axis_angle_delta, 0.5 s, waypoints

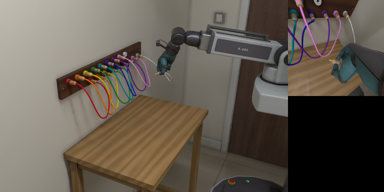R 599 179 242, 5 38 -92, 58 -76 -28, 0, tips 16 36 105, 19 59 103, 7 32 70, -8 29 64, -17 31 56. Base. Camera 92 1529 784, 37 -83 -42, -91 -41 1

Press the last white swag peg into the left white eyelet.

position: 10.4 -1.0 5.9; rotation: 0.14 -0.20 -0.97 35.6; thumb: 0.6 2.9 -2.4; index: 0.7 -2.6 -2.3; middle: 0.0 0.0 0.0; ring: 0.0 -0.1 -0.1; little: 0.0 0.0 0.1
base: 0.0 0.0 0.0
